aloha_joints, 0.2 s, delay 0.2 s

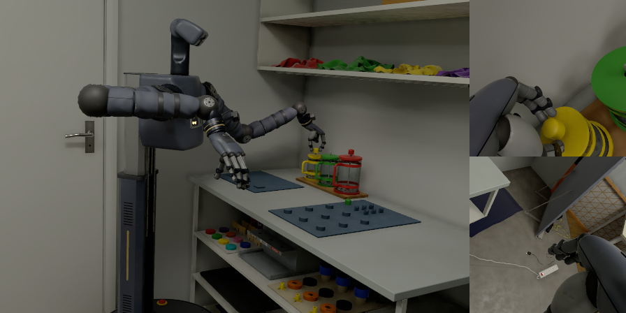R joints 68 101 -67 133 -120 72 -111, 400 -440 240, 0 0 -100, 87 -50 0, 96, tips 15 -12 123, 21 106 124, 4 106 125, -13 107 122, -28 104 102. L joints 27 49 22 71 27 -80 5, 510 692 169, 0 -1 -100, -79 -62 0, 30, tips 15 -24 124, 24 -69 125, 6 -70 125, -10 -42 58, -22 -41 53. Torso joints 721. Base. Camera 771 -1750 565, -26 95 -19, 96 28 5
[0.478, 0.852, 0.385, 1.235, 0.467, -1.394, 0.090, 0.31, 0.015, -0.024, 0.124, 0.024, -0.069, 0.125, 0.006, -0.070, 0.125, -0.010, -0.042, 0.058, -0.022, -0.041, 0.053, 1.188, 1.762, -1.176, 2.322, -2.101, 1.265, -1.943, 1.00, 0.015, -0.012, 0.123, 0.021, 0.106, 0.124, 0.004, 0.106, 0.125, -0.013, 0.107, 0.122, -0.028, 0.104, 0.102, 0.721, 0.000, 0.000, 0.000]

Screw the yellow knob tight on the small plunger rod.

[0.718, 0.712, 0.220, 1.124, -0.175, -1.656, 0.919, 0.33, 0.015, -0.023, 0.124, 0.024, -0.070, 0.125, 0.006, -0.070, 0.125, -0.010, -0.040, 0.063, -0.021, -0.040, 0.057, 1.187, 1.762, -1.177, 2.323, -2.101, 1.264, -1.943, 1.00, 0.015, -0.012, 0.123, 0.021, 0.106, 0.124, 0.004, 0.106, 0.125, -0.013, 0.107, 0.122, -0.028, 0.104, 0.102, 0.721, 0.000, 0.000, 0.000]
